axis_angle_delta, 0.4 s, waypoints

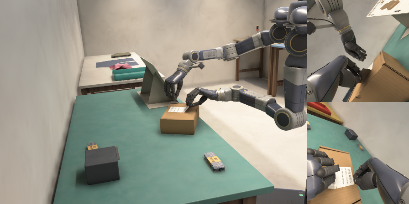R 604 30 126, 10 14 -98, 56 81 17, 0, tips 15 41 124, 21 51 125, 4 49 125, -13 51 122, -28 53 109. L 525 55 97, 70 40 -59, -67 9 -74, 0, tips 15 -41 124, 21 -53 125, 4 -53 124, -12 -48 121, -28 -51 109. Base. Camera 333 1348 533, 27 -92 -30, -96 -26 -7

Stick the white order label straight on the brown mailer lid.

right position: -0.1 2.8 -2.8; rotation: 0.07 -0.89 -0.44 0.2; gripper: 0.1; thumb: 0.1 0.3 -0.1; index: 0.0 -0.2 -0.1; middle: 0.0 -0.1 -0.1; ring: 0.0 0.0 0.0; little: 0.0 0.0 0.0
left position: 0.6 0.0 0.5; rotation: -0.67 0.62 0.42 0.1; gripper: 0.7; thumb: -0.1 0.7 0.0; index: -0.1 -0.8 0.0; middle: 0.0 -0.7 0.0; ring: 0.0 -0.9 0.0; little: -0.1 -0.9 0.0
base: 0.0 0.0 0.0
